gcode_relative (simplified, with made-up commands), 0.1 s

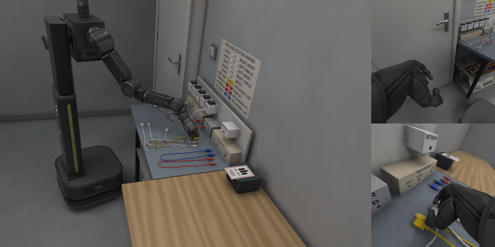R 418 -717 39, 41 -4 -91, -11 -99 0, 7, tips 14 26 89, 15 54 90, 5 36 62, -8 34 55, -18 33 50. L 272 316 180, -14 -51 -85, -97 26 0, 15, tips 14 -20 90, 14 -58 91, 6 -37 62, -8 -34 56, -18 -33 50. Base. Camera -400 -1718 843, 52 70 -49, 83 -54 10

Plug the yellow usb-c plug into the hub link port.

T1 G91 G1 X9.5 Y1.5 Z-8.4 A-0.2 B0.0 C-0.3 S8.2
T1 M100 (thumb) -0.4 -4.1 2.1
T1 M100 (index) -0.8 3.9 1.9
T1 M100 (ring) 0.0 0.0 1.4
